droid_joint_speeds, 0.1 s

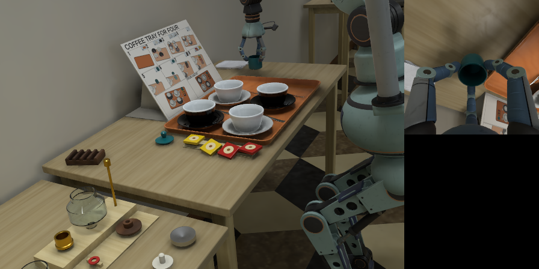R joints 28 33 87 5 50 -122, 469 -265 843, 0 -2 -100, -1 100 -2, 52, tips 0 -32 146, 31 16 146, -30 17 146. Torso joints 190. Base. Camera -246 1337 1305, 49 -77 -41, -86 -49 -11

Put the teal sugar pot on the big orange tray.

[-0.48, -0.24, 0.35, -0.09, -0.16, 0.21, 0.74, 0.000, 0.000, 0.000, 0.000, 0.000, 0.000, 0.000, 0.000, 0.000, 0.000, 0.000, 0.000, 0.00]
